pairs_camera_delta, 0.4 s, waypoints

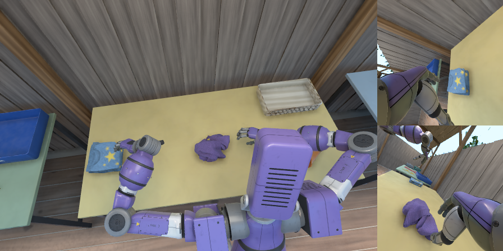R 306 83 1114, -40 35 84, -84 -51 -19, 49, tips 15 15 124, 21 79 126, 4 79 125, -12 80 122. L -289 146 961, -35 70 62, 73 62 -30, 96, tips 15 12 123, 21 -106 124, 4 -106 125, -13 -107 122. Base. Camera 1943, -6 -49 -87

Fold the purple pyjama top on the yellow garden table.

R: position x=-94 y=-12 z=+31 rotation rx=+4.7 ry=-14.4 rz=-12.3 grip=+1 thumb thumb_x=+0 thumb_y=+0 thumb_z=+0 index index_x=+0 index_y=+0 index_z=+0 middle middle_x=+0 middle_y=+0 middle_z=+0 ring ring_x=+0 ring_y=+0 ring_z=+0 | L: position x=+0 y=+0 z=+0 | base forward=+0 left=+0 turn_left=+0.0
